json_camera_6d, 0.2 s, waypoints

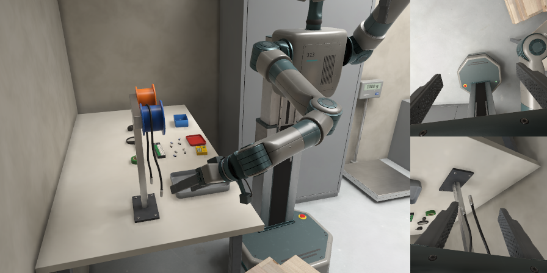R -61 153 956, -70 37 61, -67 -4 -74, 70. L 562 -340 926, 1 91 41, -94 15 -32, 128. Camera 755, -1 -91 -41
{"right": {"position": [-0.061, 0.153, 0.956], "rotation": [0.250, 0.929, -0.272, -0.668, -0.038, -0.743], "gripper": 0.070}, "left": {"position": [0.562, -0.340, 0.926], "rotation": [0.350, 0.382, -0.856, -0.937, 0.152, -0.315], "gripper": 0.128}}

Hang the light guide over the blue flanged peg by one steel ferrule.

{"right": {"position": [-0.057, 0.150, 0.952], "rotation": [0.243, 0.932, -0.268, -0.667, -0.040, -0.744], "gripper": 0.070}, "left": {"position": [0.562, -0.340, 0.926], "rotation": [0.350, 0.381, -0.856, -0.937, 0.151, -0.316], "gripper": 0.128}}
